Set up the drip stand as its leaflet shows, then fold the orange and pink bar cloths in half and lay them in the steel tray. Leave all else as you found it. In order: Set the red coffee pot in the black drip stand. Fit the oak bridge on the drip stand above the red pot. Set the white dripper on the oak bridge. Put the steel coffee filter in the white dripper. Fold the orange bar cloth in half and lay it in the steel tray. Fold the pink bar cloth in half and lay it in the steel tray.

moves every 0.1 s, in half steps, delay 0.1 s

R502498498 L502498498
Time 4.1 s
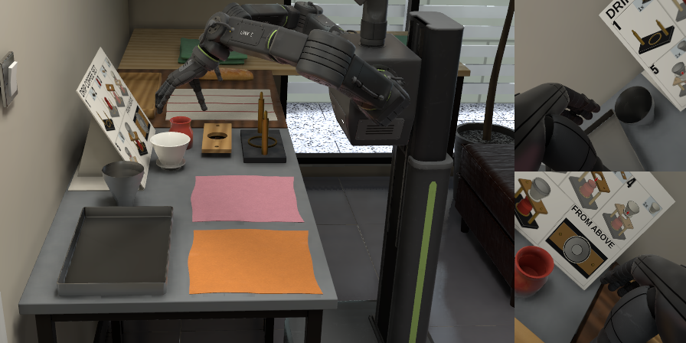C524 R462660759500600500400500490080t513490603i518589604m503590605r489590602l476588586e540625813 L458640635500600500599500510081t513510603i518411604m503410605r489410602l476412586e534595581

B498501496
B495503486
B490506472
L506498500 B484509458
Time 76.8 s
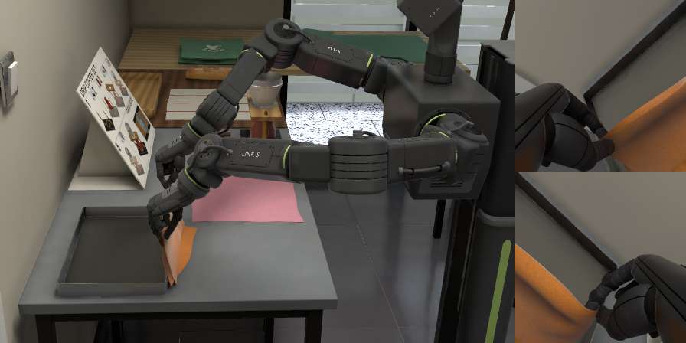C524 R451679611495600500400495494000t509545599i520541602m506538553r492536547l482535543e516611675 L455678553495600500600505506000t514464603i514451604m506462552r492464547l482465543e542619509

R414548496498500524500e482578465 L414548496498500524500
R414550496498500526500 L414550496498500526500
R414552498498500528500 L414550496498500528500
R416552496498500530500 L416552496498500530500
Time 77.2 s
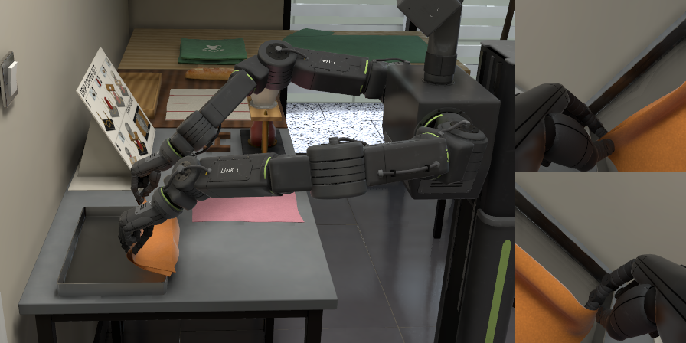C524 R435687610483598499402482494000t509545599i520541602m506538553r492536547l482535543e513623669 L439686552483598499598517506000t514464603i514451604m506462552r492464547l482465543e535625517

R420552497498500528500 L420552497498500528500
R432548497498500524500 L432550497498500524500
R446540498499500520500 L448542498499500520500
R468526500 L470526500
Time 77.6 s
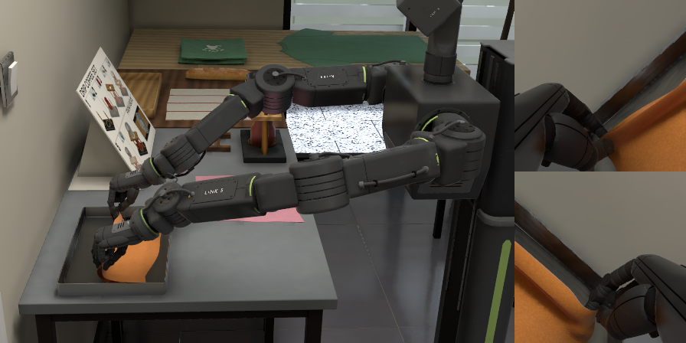C524 R422696609469595498405469494000t509546599i520540602m506538553r492536547l482535543e512635659 L425695551469595498595531506000t513463603i514451604m506462552r492464547l482465543e529635525

hold
hold
hold
hold
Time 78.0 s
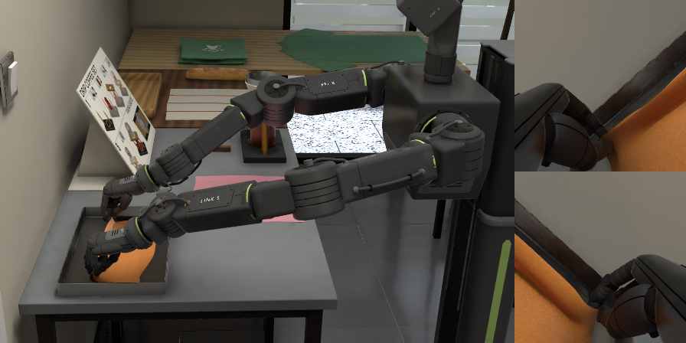C524 R418698608465594498406465494000t509546598i520540601m506538553r492536547l482535543e513641654 L422697550465594498594535506000t513463603i514451604m506462552r492464547l482465543e527640529

hold
hold
R506496502
hold
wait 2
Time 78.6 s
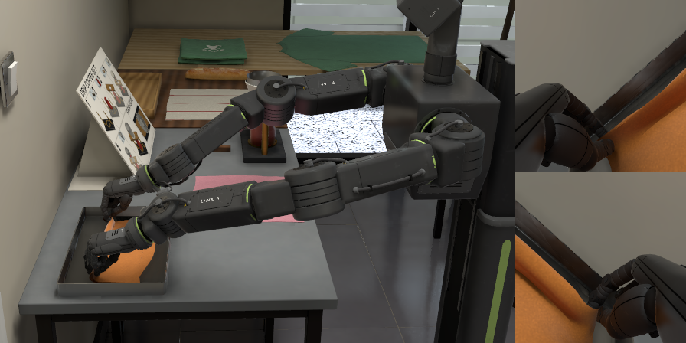C524 R418698608465594498407465494000t509546598i520540601m506538553r492536547l482535543e513641654 L422698551465594498593535506000t513463603i514451604m506462552r492464547l482465543e527640529

Rt506505498i497492496
Rt505499501i496496498m500500502r500500501l500500501 Lt501490496i502511496m500500502r500501501l500500501
Rt504486505i494507502m500499504r500499503l501498504 Lt500503500i500501500m500501506r500501503l500501503
Rt503478506i494515504m500498507r500498507l500499504 Lt499512501i499494501m499500506r500502507l501502506
Rt504476506i496516503m500499507r500499504 Lt499514501i499493501m499501507l500501504
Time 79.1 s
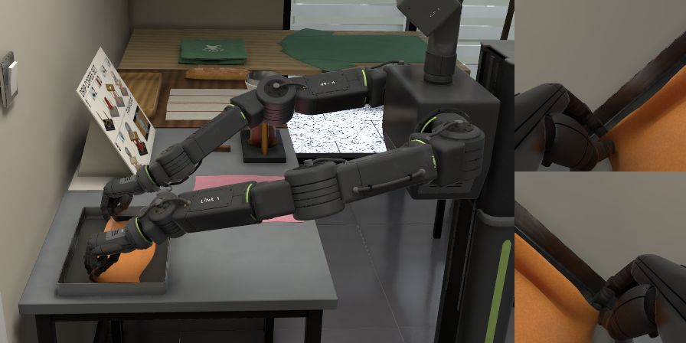C524 R418698608465594498407465494000t506544598i516541602m506537555r492535549l482534545e513640654 L422698551465594498593535506000t514465603i514451604m506463556r492465549l482466545e527640529

Rt510476506i495518504m500500505r500500502l500500501 Lt499511501i499494501
Rt505490502i498507501r500500502l500500501 Lt500505501r500500502l500500501
Rt502499500i500501500m500500502r500499502l500500501 Lm500500501l500500501
R504496502t500499500r500500502l500500501 L502496502t500503500i500497500l500500501
